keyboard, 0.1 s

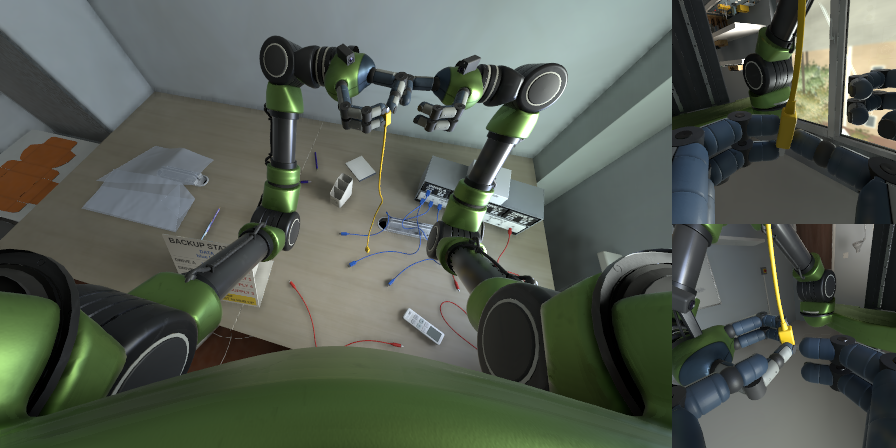R 121 248 347, -85 -2 -53, 53 -3 -85, 25, tips 0 -22 130, 12 20 131, -12 21 131. L 79 231 307, 52 3 -86, 84 -19 50, 5, tips 0 12 129, 12 -11 130, -12 -9 130. Base. Head 0 62. Camera 1681, -1 89 46, 100 1 0

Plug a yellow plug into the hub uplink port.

R> f9 L> f9 x5
